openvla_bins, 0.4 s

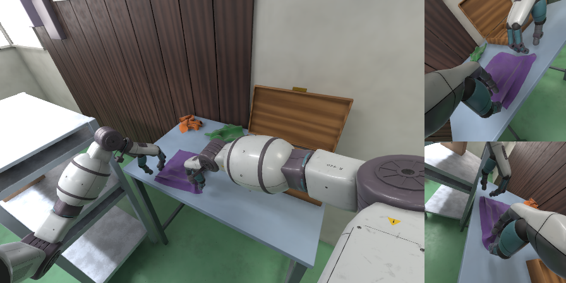R -63 174 836, 7 79 61, -61 -45 65, 27, tips 22 35 153, 30 82 154, 6 83 154. L -265 127 916, 8 79 61, -82 40 -40, 23, tips 22 -37 152, 30 -80 154, 6 -81 154. Base. Camera 1554, -8 -79 -61

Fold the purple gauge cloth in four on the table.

130 145 139 126 116 119 65 128 126 128 128 129 128 128 128 129 127 151 135 131 146 142 57 127 134 130 128 124 129 128 125 129 128 128 128
